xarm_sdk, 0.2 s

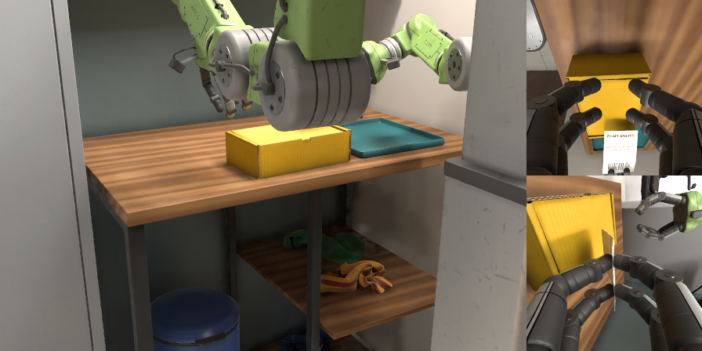R 603 -155 955, 6 93 -37, 3 37 93, 0, tips 19 -6 146, 18 5 146, -18 6 146, -18 -6 145. L 579 85 940, 10 -34 -94, 99 4 9, 28, tips 19 22 146, 18 -22 147, -18 -22 147, -18 22 146. Base. Camera -495 560 1183, 85 -43 -32, -45 -89 -1
right.set_servo_cartesian([603.2, -155.3, 955.4, 111.9, -0.4, 176.1])
right.set_gripper_position(0)
right.move_thumb(18.7, -6.4, 145.5)
right.move_index(18.4, 5.1, 145.8)
right.move_middle(-18.4, 5.6, 145.5)
right.move_ring(-18.4, -5.9, 145.4)
left.set_servo_cartesian([578.8, 85.0, 940.3, 174.3, 19.8, 90.4])
left.set_gripper_position(188)
left.move_thumb(18.7, 22.1, 146.4)
left.move_index(18.4, -21.8, 146.6)
left.move_middle(-18.4, -21.5, 146.6)
left.move_ring(-18.4, 21.6, 146.4)
base.move(0.0, 0.0, 0.0)

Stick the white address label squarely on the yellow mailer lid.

right.set_servo_cartesian([590.1, -113.7, 949.9, 109.7, -0.2, 182.6])
right.move_thumb(18.7, 3.6, 140.6)
right.move_index(18.4, -9.8, 138.9)
right.move_middle(-18.4, -8.2, 138.5)
right.move_ring(-18.4, 8.4, 138.0)
left.set_servo_cartesian([578.6, 85.1, 940.4, 174.3, 19.9, 90.4])
left.set_gripper_position(190)
left.move_thumb(18.7, 22.3, 146.5)
left.move_index(18.4, -22.1, 146.7)
left.move_middle(-18.4, -21.9, 146.7)
left.move_ring(-18.4, 22.3, 146.5)
base.move(0.0, -0.1, 0.0)
